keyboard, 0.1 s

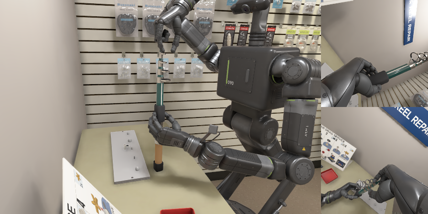R 24 22 683, 2 100 -9, -90 -2 -43, 12, tips 15 27 124, 15 65 125, 7 43 74, -10 40 66, -21 39 60. L 0 255 678, -41 -40 82, 89 1 45, 28, tips 15 -22 125, 22 -64 126, 4 -65 126, -12 -64 122, -28 -61 109. Base. Camera 1285, 1 31 95, 100 -2 0

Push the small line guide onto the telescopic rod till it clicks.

R> z4 index 0 1 0 L> x15 little -1 -1 0
